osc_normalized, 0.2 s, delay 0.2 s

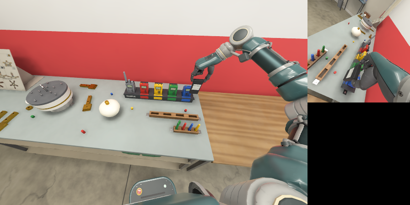R 530 -325 1032, 0 0 -100, 25 97 0, 32, tips 15 14 124, 15 77 125, 7 45 63, -10 42 56, -22 42 51. Base. Head -9 50. Camera 129 -18 1378, 63 -10 -77, -16 -99 0

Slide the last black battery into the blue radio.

[0.186, -0.019, -0.025, 0.000, 0.000, 0.000, 0.65, 0.000, 0.000, 0.000, 0.000, 0.000, 0.000, 0.000, 0.000, 0.000, 0.000, 0.000, 0.000, 0.000, 0.000, 0.000, 0.000, 0.000, 0.000, 0.000, 0.000]
